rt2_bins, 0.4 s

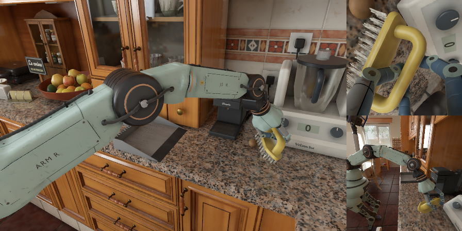R 688 -442 992, 43 -42 -80, 24 -80 55, 23, tips 0 -5 145, 24 16 147, -20 13 146. Camera -37 -436 1418, 77 43 -46, 47 -88 -4

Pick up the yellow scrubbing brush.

0 123 129 127 122 126 121 241 128 128 128 128 128 128 128 128 128
